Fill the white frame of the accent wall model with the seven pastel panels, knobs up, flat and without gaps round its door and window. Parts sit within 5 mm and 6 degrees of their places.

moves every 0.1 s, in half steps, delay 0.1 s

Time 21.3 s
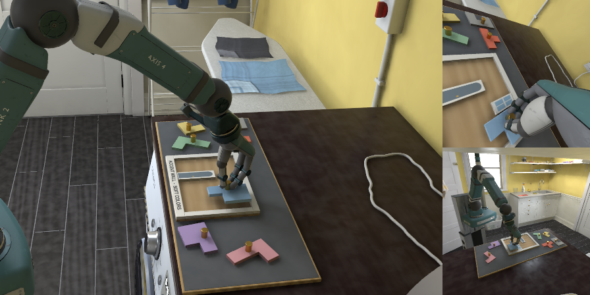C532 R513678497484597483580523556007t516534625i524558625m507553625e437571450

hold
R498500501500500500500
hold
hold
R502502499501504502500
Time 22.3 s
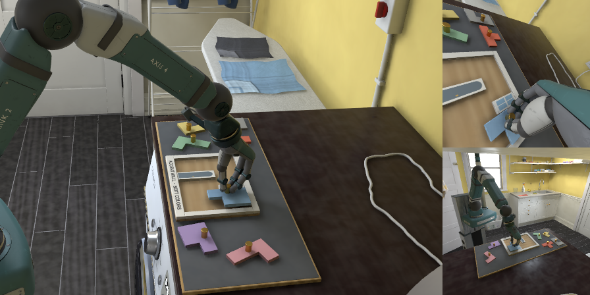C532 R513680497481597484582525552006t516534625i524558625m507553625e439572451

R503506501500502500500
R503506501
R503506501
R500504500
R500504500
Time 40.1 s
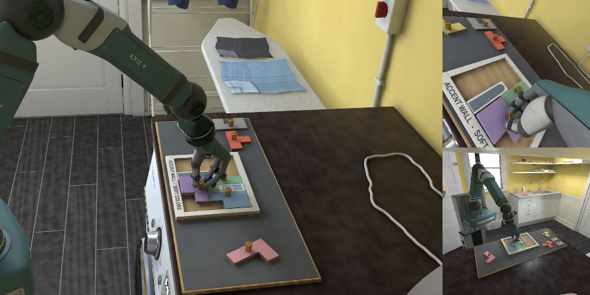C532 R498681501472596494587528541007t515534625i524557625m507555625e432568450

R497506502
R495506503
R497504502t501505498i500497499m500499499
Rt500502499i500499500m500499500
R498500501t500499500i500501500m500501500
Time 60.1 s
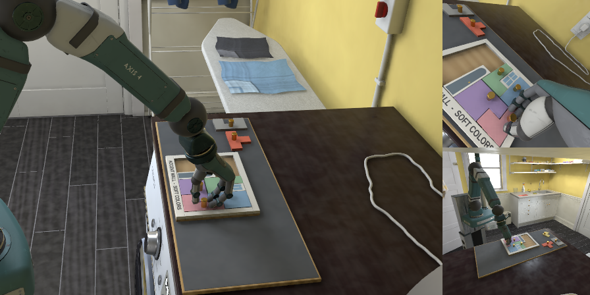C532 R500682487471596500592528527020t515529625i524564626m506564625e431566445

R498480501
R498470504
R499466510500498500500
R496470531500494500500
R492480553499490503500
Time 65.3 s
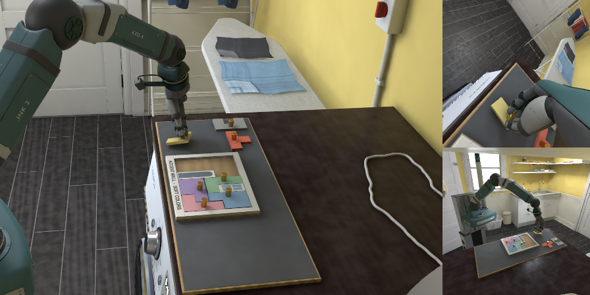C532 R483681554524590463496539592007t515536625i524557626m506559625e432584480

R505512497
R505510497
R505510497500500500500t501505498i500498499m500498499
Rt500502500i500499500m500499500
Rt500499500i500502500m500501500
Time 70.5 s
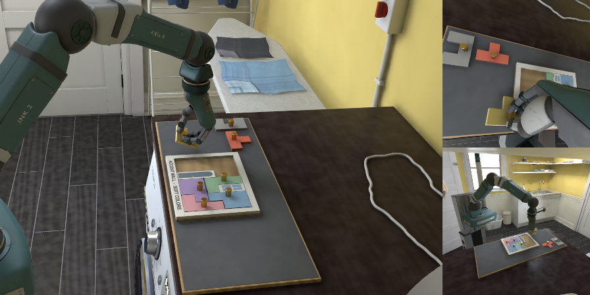C532 R486673541447579530565561455007t515536624i524559626m506558625e438582473

R492498469473594506500
R492498474471588503500
R493498478471580500500
R492502481472570497500
R495506484474560498500
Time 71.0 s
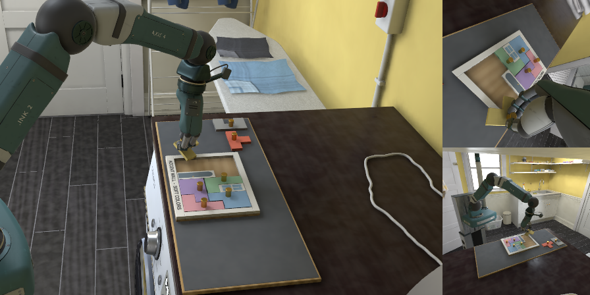C532 R485673533476587543502545411007t515537624i524559625m506558625e438583473

R496510486478548495500
R498514489483538497500t500504499i499496499
R498516494489524498500t500503499i499497499m500499500
R499512496494512499500
R499506498
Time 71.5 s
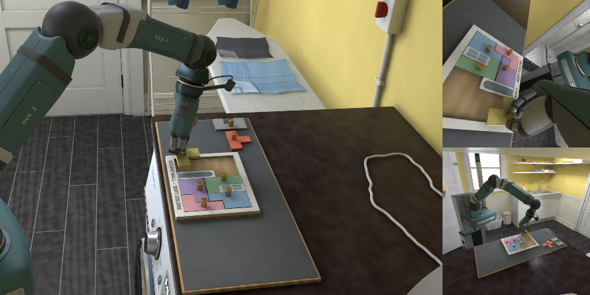C532 R485676530495595532466529410007t515536624i524559625m506558625e440586476

hold
R500500500500500500500
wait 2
R500502500500502500500
R499502503497504499500
R499504503497504499500
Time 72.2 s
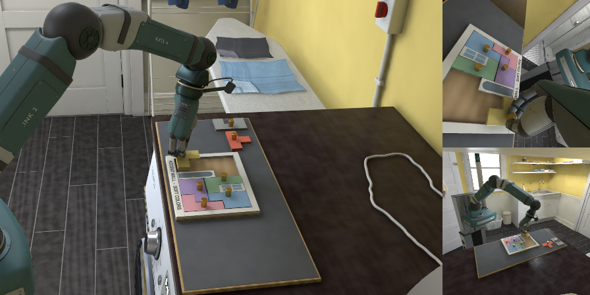C532 R485678529497595531464528411008t515536624i524559625m506558625e440587477

R499504503497504499500
R500504500
R502504499
R502506499
R502506499
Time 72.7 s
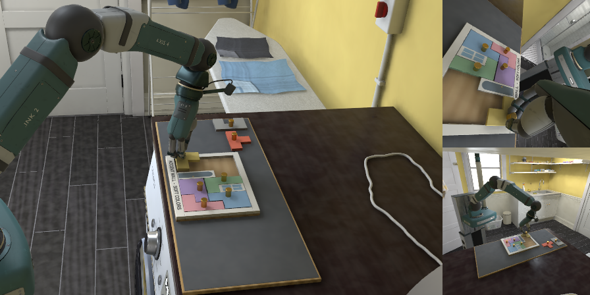C532 R485679530498595530462526412008t515536624i524559625m506558625e440588478

R501506497
R501506497
R499508498
R498510501
R495510503
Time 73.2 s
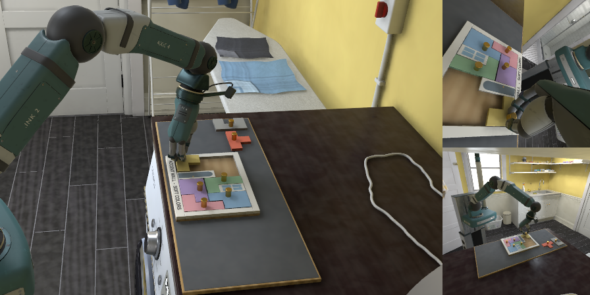C532 R485681529498595530462527412008t515536624i524559625m506558625e441588478

R493508504
hold
Rt501503499i500498499
Rt500501500i500499500
Rt500499500i500501500m500501500
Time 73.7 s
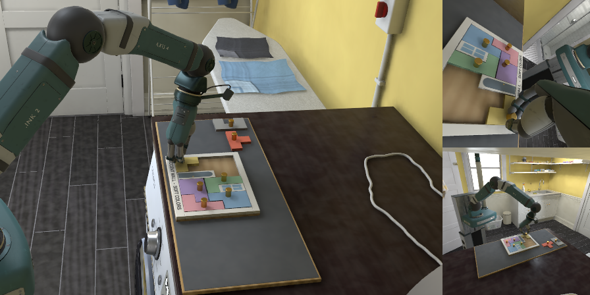C532 R484682530498596530462526412008t514536624i524559625m506558625e441589479

Rt500497500i500503500m500504500
R500498500t500496500i500504500m500505500
hold
Ri500502500
Rt501498500i500501500m500501500
R500492500i500501500
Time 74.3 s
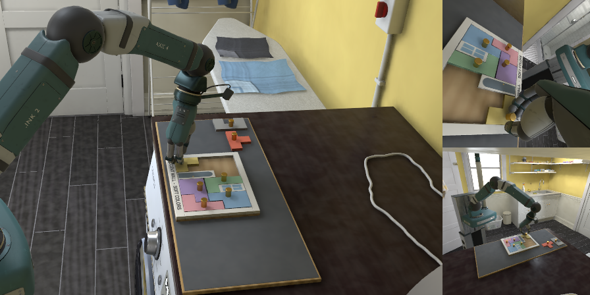C532 R484682530498596530462526411017t514531624i524563625m506563625e440589479

R500482500
R503474501503496501500
R508472504507490500500
R515480509513478501500
R522490515518464502500
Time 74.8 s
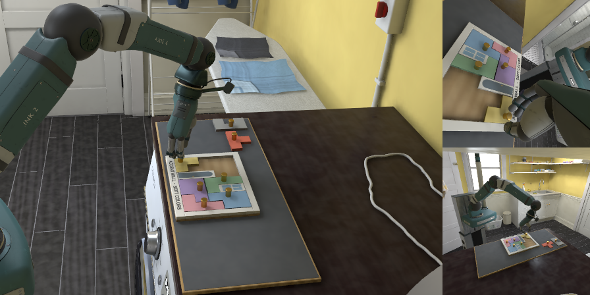C532 R485677531497595532465529411019t515530624i524564625m506564625e440587477

R531498522524452503500
R538502528526442502500
R543504532529430500500
R547502536531420496500
R551500541532412494500
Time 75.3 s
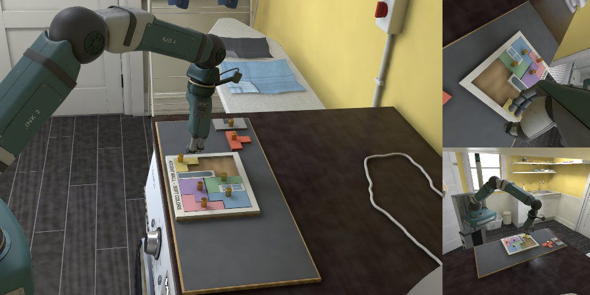C532 R493676537475586545507548412019t515530624i524564625m506564625e443589476

R554500546530406487500
R554502549528402484500
R552500550523402480500
R551498548518404476500
R547498546514408474500
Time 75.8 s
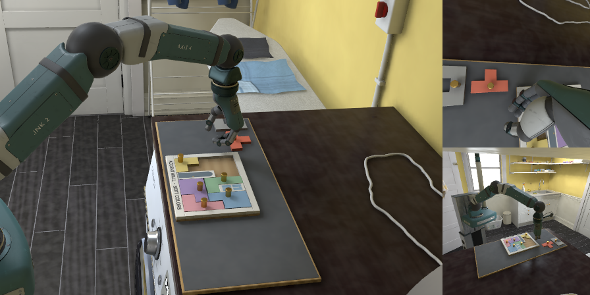C532 R505676549449580531571560463019t515530624i524564625m506564625e449597479

R540500543510414475500
R534500540507422474500
R528500535505434475500
R523500528503448479500
R516502521502462484500
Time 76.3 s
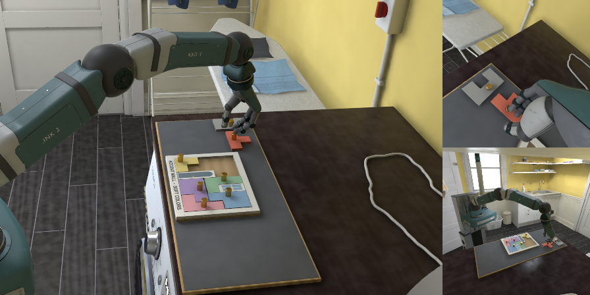C532 R516676558457590499586542529019t515530624i524564625m506564625e453608483

R509508513501476490500
R504508507501488494500
R501506502
hold
hold
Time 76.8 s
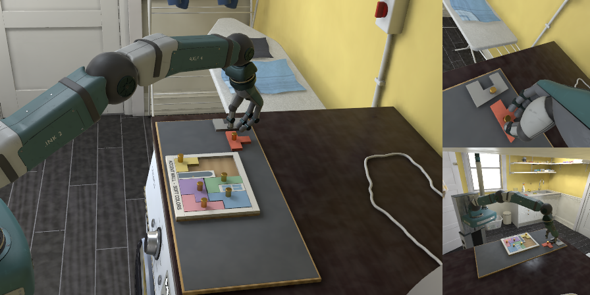C532 R519678561465593492581534547019t515530624i524564625m506564625e454612485

hold
R500508500
R500514500
R499520498
R499524498t500504500i500495500m500495500
R500522500
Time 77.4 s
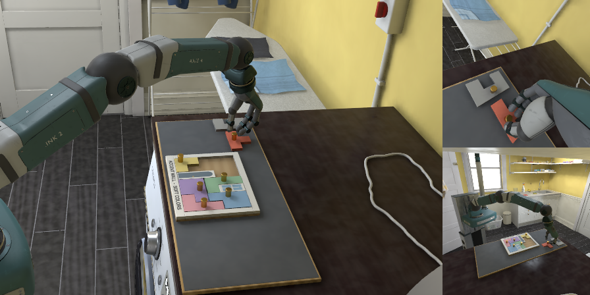C532 R519680561465593492581534547019t515530624i524564625m506564625e454612485

R500516500t500504500i500495500m500495500
R500508500t500503500i500495500m500495500
Rt500498500i500495500m500495500
Rt500502499i499499499m500500499
Rt501507498i499499499m500499499
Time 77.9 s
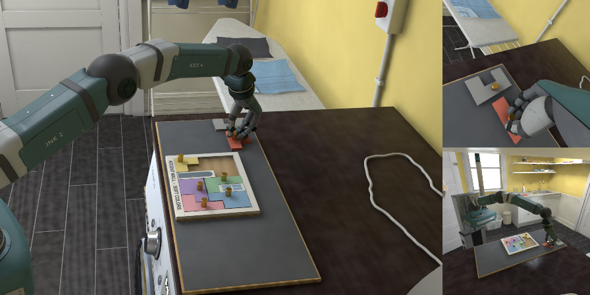C532 R519684561465593492581534547010t515532624i524557626m506557626e454613485

Rt501512497i499498499m500498499
Ri499497499m500497498
Ri499495499m500496498
R500494500500498500500t501508498
R500486500497494499500i499496499
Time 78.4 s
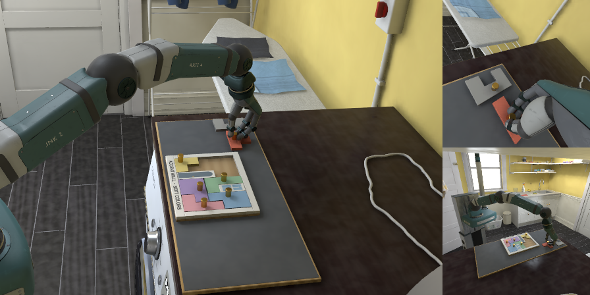C532 R519684561465593492581534547008t515534624i524558625m507558625e454613485

R497480502495480496500i499496498
R495480503493462493500t500505498m499498499
R492484505488444489500t500503499i499496498
R489492505486432485500
R489498505485422484500i500497499m500499500
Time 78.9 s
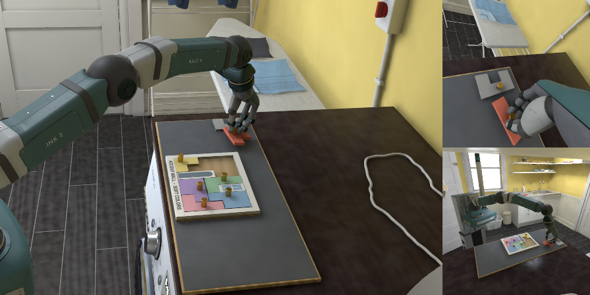C532 R518680561474594478568533565007t515535624i524558625m506557625e453614487

R488498503482418483500
R487500502483422485500
R487502502486430485500
R490500499490446488500
R494500499493462493500
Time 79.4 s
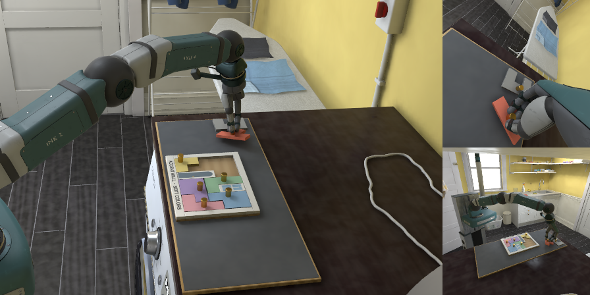C532 R516680561515590459512539591007t515535624i524557625m506557625e450614489

R498510497495480496500
R501518497
R504516495
R504512495
R505512497
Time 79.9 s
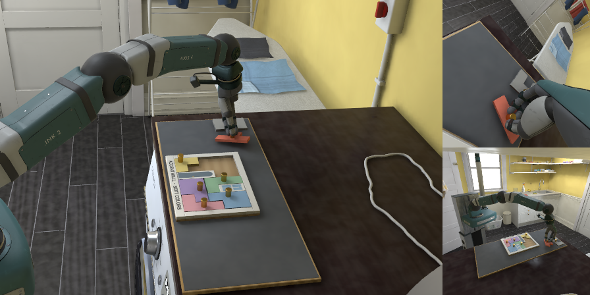C532 R516682561522588459502542591008t515535624i524557625m506557625e450614489

R505512497t501503499i499498499
Rt500502500i500499500m500499500
Rt501500500i500502500m500501500
Rt500498500i500504500m500504500
R502500499t500497499i500505500m500505500
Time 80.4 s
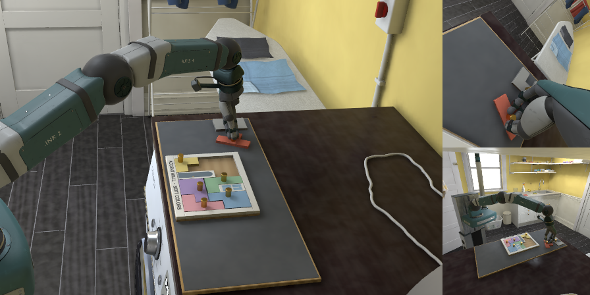C532 R517684560522588459502542591009t514533624i524557625m506557625e451614489

hold
Rt500499500
R500498500i501503501
R500492500i501504501
R502486499501506502500
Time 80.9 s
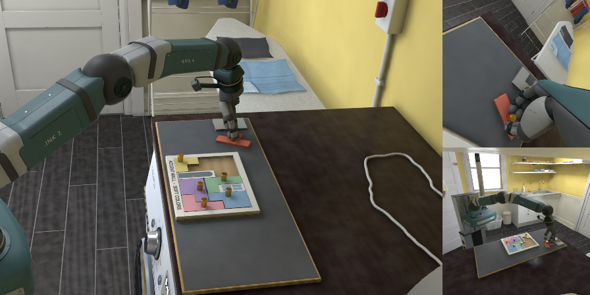C532 R517684560522588459502542591016t514530624i524561624m506562625e451614489

R503478501505520504500m500502500
R504474499507536507500i499501500
R506478498512554511500t501499500i499500500
R509488499514570515500
R509494496515580516500
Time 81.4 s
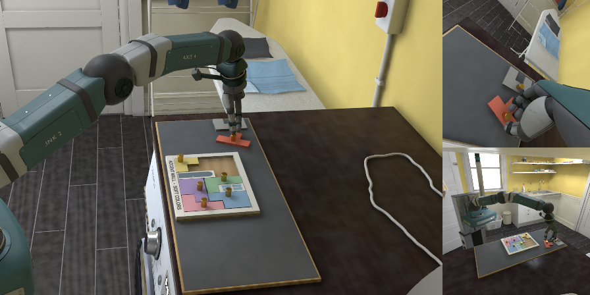C532 R517679560507591460523538590019t515530624i524564625m506564625e452614488

R509498496517582518500
R508498495517578515500
R507500496516570513500
R505498497512556511500
R502500496508540509500
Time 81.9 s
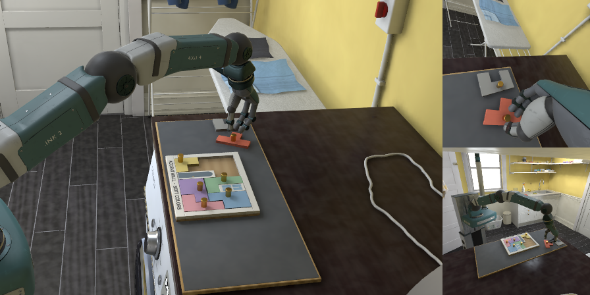C532 R518678560471594483573533560020t515529624i524564625m506564625e453611485

R503500498505520504500
hold
R502500499500500500500
hold
R500502500
R499506498
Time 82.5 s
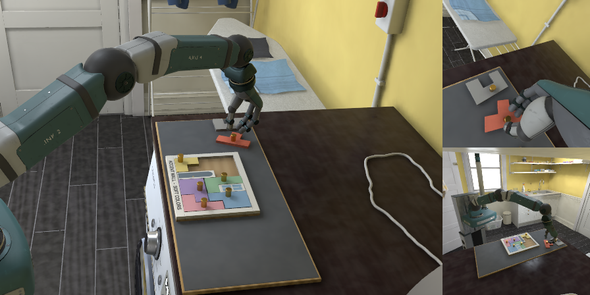C532 R518678560465593492582534547020t515529624i524564625m506564625e453609484

R499512498
R499518498
R499524498t500504500i500495500m500495500
R500522500
R500516500t500504500i500495500m500495500
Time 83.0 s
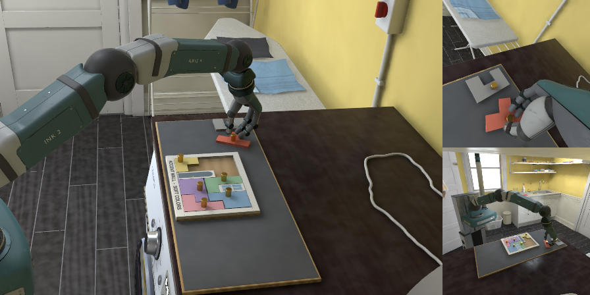C532 R518682560465593492582534547018t515530624i524563625m506563625e453610484

R500508500t500503500i500495500m500495500
Rt500503500i500495500m500495500
Rt500501500i500499500m500500499
Rt500505498i499499499m500499498
Rt501510497i499497498m500498498
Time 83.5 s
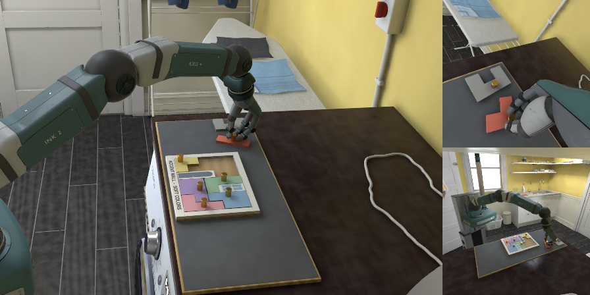C532 R518684560465593492582534547010t515533625i524557626m506557625e453611484

Rt501507498i499498499
Ri499497499
R500494500
R500484500
R498476497t500505499
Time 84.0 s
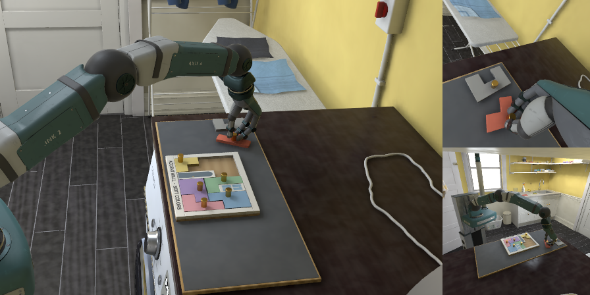C532 R518683560465593492581534547008t516534624i524558625m506557625e453610484

R493472490499496498500t500504499m500499500
R484476468497486495500
R470482443497476492500
R454490420495468489500
R446494406493462486500
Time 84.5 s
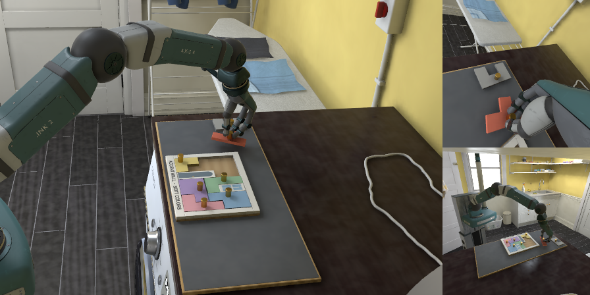C532 R514678551471595486577531556008t515535624i524558625m506557625e450598480

R443498403493460486500t501505499
R447500408491464487500t501506498m500498499
R458502425493472490500i499496498
R471502445493480493500
R486502471496488498500t501504499i499496499
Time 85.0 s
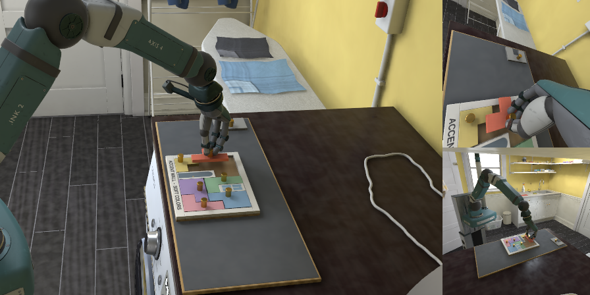C532 R501677528489596475560526576007t515535624i524558625m506557625e437577465

Rt501503500m500499500
R500500500
hold
R500500500500500500500t501504499i500497499
R500502500
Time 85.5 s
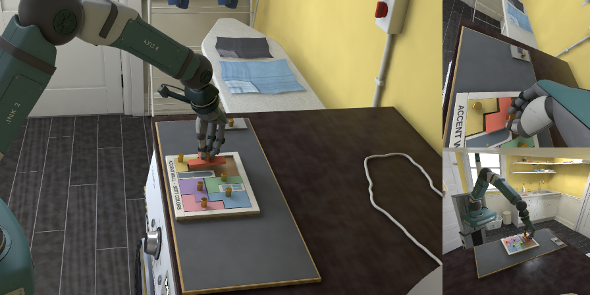C532 R500677525491596473557527577008t515535624i524558625m506557625e436575463

R502504499500502500500
R502506499
R502506499502502499500
R500506500
R500506500
